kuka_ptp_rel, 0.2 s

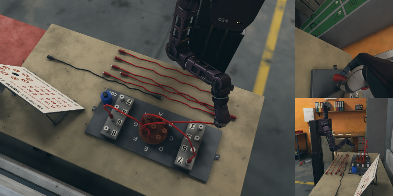R joints 12 8 -49 107 -11 -69 12, 435 54 104, 28 -16 -95, 80 59 14, 5, tips 10 26 104, 13 50 106, 6 38 53, -9 35 47, -18 35 43. Torso joints 791. Base. Camera 854 -160 1178, -40 -10 -91, -22 98 -1

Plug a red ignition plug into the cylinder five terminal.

PTP_REL {A1 5.09, A2 -0.66, A3 -1.16, A4 -4.65, A5 -4.69, A6 -1.86, A7 -3.58}
GRIP(0.0)
SET_thumb({thumb_x 0.0, thumb_y 1.2, thumb_z -0.4})
SET_index({index_x 0.0, index_y -0.9, index_z 0.0})
